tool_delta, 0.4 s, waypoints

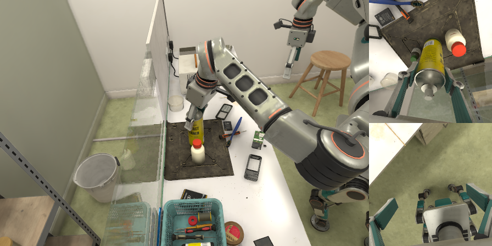R 392 531 842, 0 100 0, 51 0 86, 144. L -17 529 574, -24 95 17, -58 0 -82, 55. Camera 669, -7 69 72, 100 10 0

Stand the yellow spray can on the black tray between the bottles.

R500500500500500500501 L503501508500500500493
